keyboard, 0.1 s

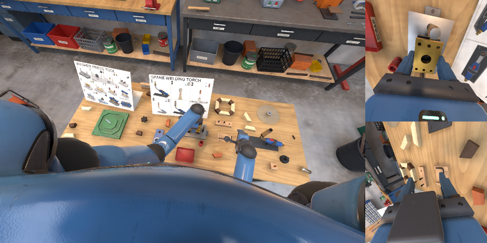R 343 787 278, 22 77 60, -10 63 -77, 65. L 78 846 369, 0 100 1, 18 -1 98, 58. Base. Camera 923, 0 90 44, 100 0 0

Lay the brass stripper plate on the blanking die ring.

L> f2 x10
